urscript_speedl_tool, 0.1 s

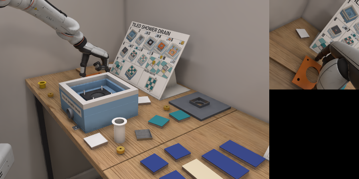R -191 468 1211, 0 100 1, 80 -1 60, 82, tips 21 -5 177, 21 136 178, 9 62 105, -14 57 94, -30 56 84. Base. Camera 492, 0 41 91, 100 -1 0

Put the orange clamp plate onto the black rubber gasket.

speedl(in_tool([0.000, 0.000, 0.000, 0.00, 0.00, 0.00]), a=5)
rq_move(124)
set_thumb([0.000, 0.047, 0.000])
set_index([0.000, -0.048, 0.000])
set_middle([0.000, 0.000, 0.000])
set_ring([0.000, 0.000, 0.000])
set_little([0.000, 0.000, 0.000])
set_base([0.000, 0.000, 0.00])
